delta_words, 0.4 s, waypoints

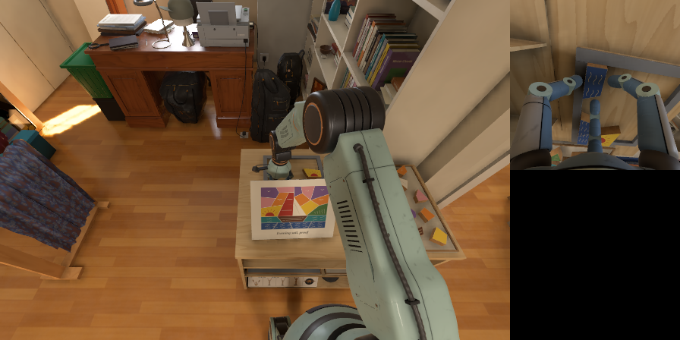R 91 755 503, 0 100 0, 35 0 94, 44, tips 0 -30 147, 26 15 146, -26 15 146. Base. Camera 798, 0 80 60, 100 0 0

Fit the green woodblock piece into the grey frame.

R right 45 up 30 away 4 cw 2 open 1t500500500i500500500m499501501 B500500500
